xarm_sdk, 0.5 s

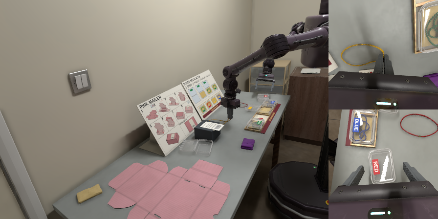R 323 -269 82, 15 48 -86, 99 -12 11, 102. L 532 242 60, 0 -1 -100, -83 56 -1, 3. Base. Camera 428 1452 605, 38 -85 -36, -92 -37 -11
right.set_servo_cartesian([322.6, -269.1, 82.0, 173.0, -29.6, 86.5])
right.set_gripper_position(785)
left.set_servo_cartesian([531.9, 241.9, 59.5, -179.5, -0.5, -123.8])
left.set_gripper_position(22)
base.move(0.0, 0.0, 0.0)

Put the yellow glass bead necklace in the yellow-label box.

right.set_servo_cartesian([322.7, -268.8, 82.2, 173.0, -29.6, 86.5])
left.set_servo_cartesian([529.0, 233.2, 173.8, -177.4, -4.4, -127.9])
left.set_gripper_position(2)
base.move(-0.1, 0.1, 0.0)
